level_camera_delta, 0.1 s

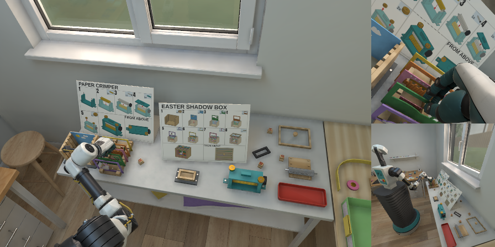R -450 1076 710, 2 100 8, 23 -9 97, 0, tips 15 40 125, 24 54 126, 6 54 126, -10 40 66, -21 39 60. Base. Camera 1202, -6 78 63, 100 7 0

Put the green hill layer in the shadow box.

R500465500t502515494i498495497m500495496r500500497l500500497 B500500500
